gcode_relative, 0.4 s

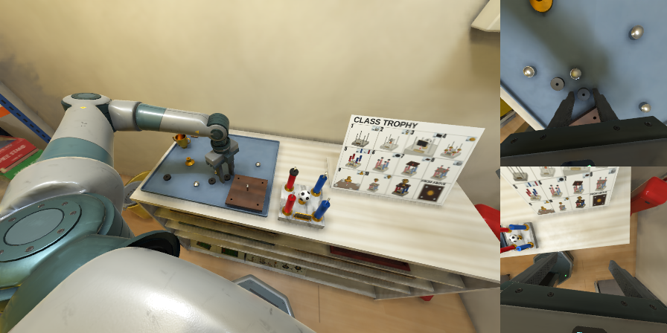R 527 -371 355, 0 0 -100, 0 -100 0, 128. L 474 338 20, 0 0 -100, 97 -22 0, 46. Head 28 49. Camera 124 37 601, 58 31 -75, 47 -88 0

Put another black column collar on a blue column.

T2 G91 G1 X0.0 Y0.6 Z-0.1 A0.0 B0.0 C0.0 S0.0
